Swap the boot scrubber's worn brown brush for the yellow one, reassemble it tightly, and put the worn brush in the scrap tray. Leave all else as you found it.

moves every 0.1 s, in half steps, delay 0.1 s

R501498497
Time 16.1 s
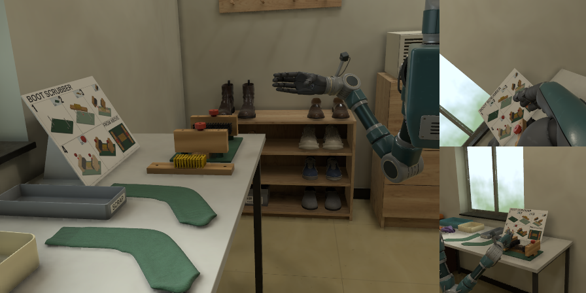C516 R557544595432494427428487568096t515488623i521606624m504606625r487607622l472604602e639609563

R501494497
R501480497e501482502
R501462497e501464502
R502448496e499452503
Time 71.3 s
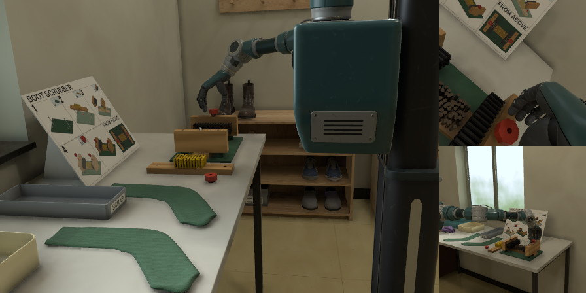C516 R493569626500600500400500508047t515515625i521578626m504578625r488578621l473580609e572509568

R479504531500528500500e468598500
R479498531500536500500
R481496523502540499500
R477496511503538501500t500505499
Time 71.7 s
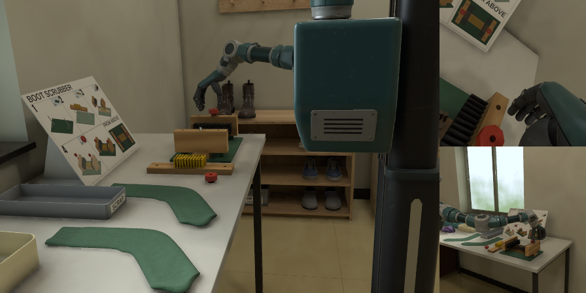C516 R489570633500600498404501529051t515512625i521578626m504578625r488578621l473580609e568525568

R475496496501538502500t501506499
R477496484501540502500t503507499
R484496472500540500500t506506500
R490498464500540500500t511503501
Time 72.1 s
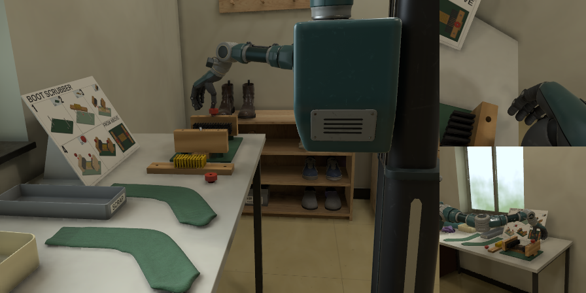C516 R484570634500600500416500554043t506520623i521578626m504578625r488578621l473581609e568524568

R506498462500540500500t513496502
R521500469500540500500t510491502
R535500484498540501500t505490502e519434493
R542500496498540501500t499494501
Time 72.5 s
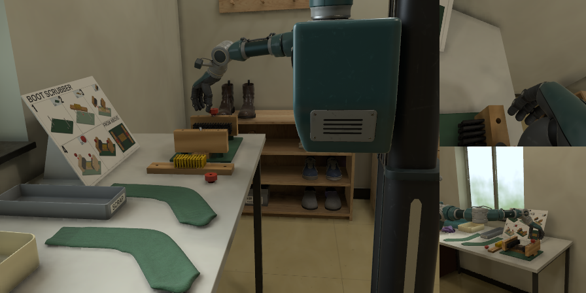C516 R485569628500600500434500575043t520519624i521578626m504578625r488578621l473580609e572512568

R544500509500540500500t495497500
R545498518500538500500t493499500
R538500526500538500500t493501499
R530498531500540500500t493504499
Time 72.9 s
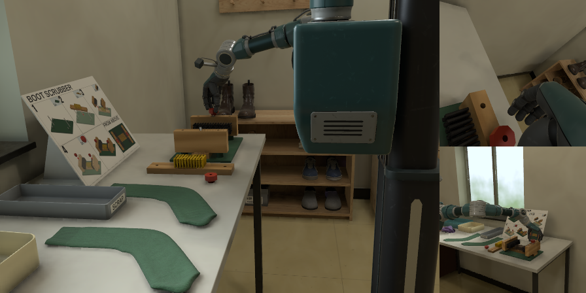C516 R493569630499600500457500590052t518511625i521578626m504578625r488578621l473580609e575502566

R514500531499540498500t495506499
R500498528502538499500t497507499
R492500521502538499500t500504500
R485498514500540500500t503504500
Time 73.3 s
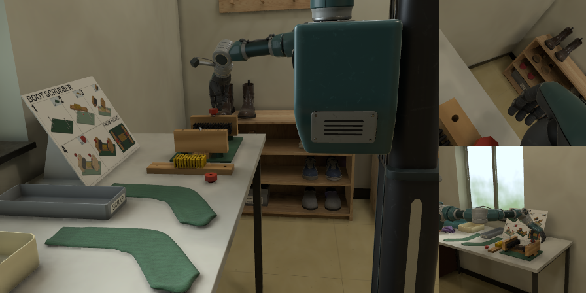C516 R496569637500600500484500599048t510515624i521578626m504578625r488578621l473580609e572512568

R473502502497540499500t504502501
R465500492500540500500t505500501
R466500474500540500500t507498501
R478500458500538500500t506494501
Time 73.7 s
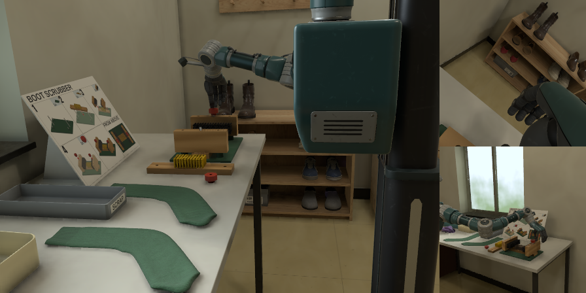C516 R490569639499600500513500599040t513522624i521578626m504578625r488578621l473581609e559535567

R499498447500538500500
R520498447500538500500t500503500i500496500m500497500r500498500l500496500
R530498457499532498500t498505500i500494500m500495500r500495500l500494500
R529498471499522498500m500495500l500494500
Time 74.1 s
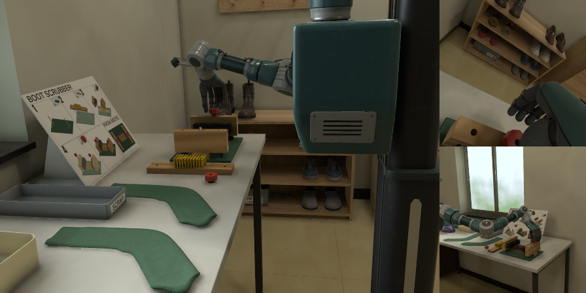C516 R490569628499600501539500592042t516519625i521576626m504576625r488577621l473578609e554538566

R519500484499512498500t499505500i500494500m500495500r500495500l500494500
Rt500504500i500494500m500495500r500495500l500495500
Rt500499500i500494500m500495500l500495500
Ri500499500m500495500r500496500l500495500
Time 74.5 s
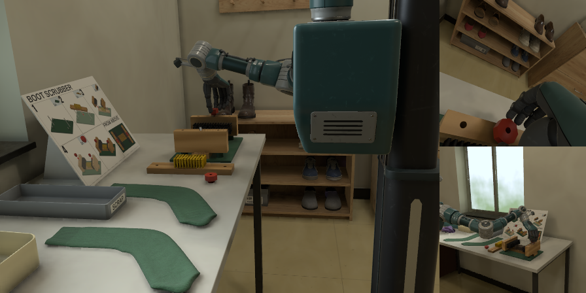C516 R493569626500600500546500589032t515523625i521570626m504570625r488571621l473571609e556538566

Ri500499499m500495500r500496500l500495500
R500498496498496501500m500495500r500496500l500495500
R501498497498476501500t500505499i500495499m500499499r500494500l500496500
R502498496501452502500t501513497i500491498m500498498r500495500e561458509
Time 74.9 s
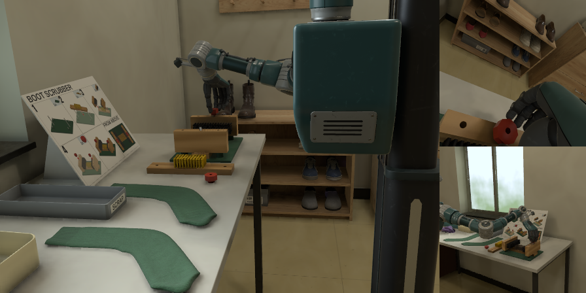C516 R493569626500600500544501590032t515521625i521570625m504566626r488566621l473565609e556538567

R502498496503432501500t501521495i500487497m500496498e588404511
R500498496500422500500m500495498
R499498494497416499500t500521495i499487497e555324496
R499498494498412501500
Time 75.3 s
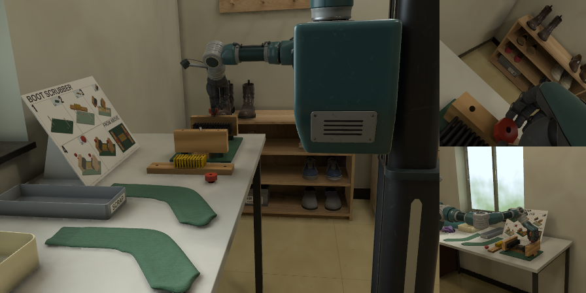C516 R493569626500600500496500600028t516525624i521569625m504566625r488562621l473563609e571520568

R504498495498410504500t501518495i499485496m501493498
R504498495499416503500
R502498496501424502500
R502498496501430502500
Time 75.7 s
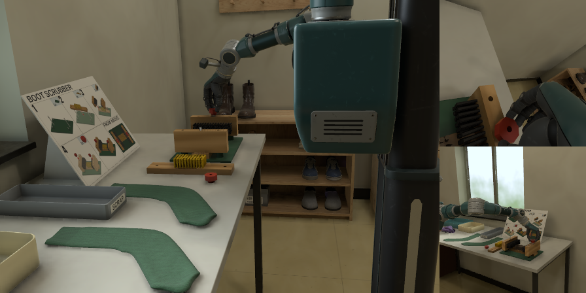C516 R493569626500600499440501580028t516526624i521570626m504567625r488562621l473563609e577498565

R502500496500430500500
R502500496500430500500
R502498496500428500500
R501498497500418500500
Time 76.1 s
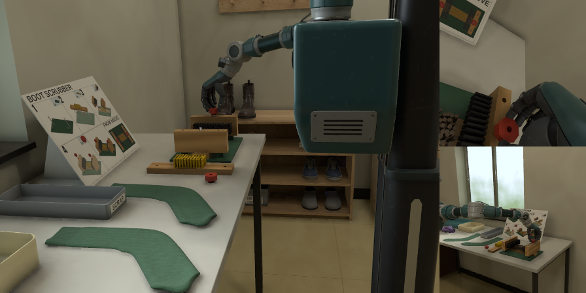C516 R493569626500600500409501542028t516526624i521570626m504567625r488562621l473563609e578503566

R501498497500404500500
R502498496500408500500
R502500496500424500500
R503498494500450500500
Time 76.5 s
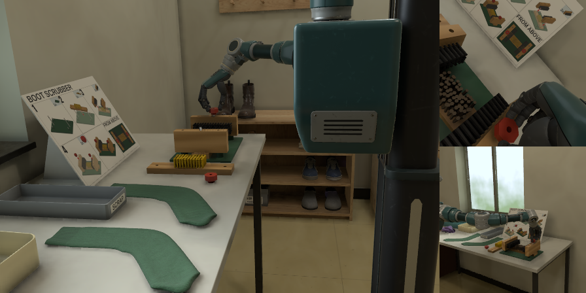C516 R493569627500600500402500481028t516525624i521569626m504567625r488562621l473563609e567520569

R503496494500476500500t500515496i500487496m500494498
R506492494t500513497i500488497m500495499
R504490495i500489498
R504492495t500513497
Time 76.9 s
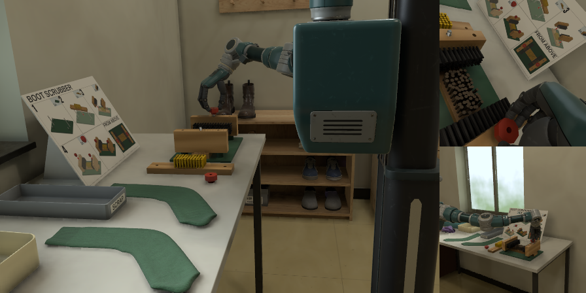C516 R493569626500600499406500465028t515524624i522569626m504566625r488562621l473563609e557526569

Rt501514496i499489497
Rt501513497
R501498495m501496498
Rt501514497
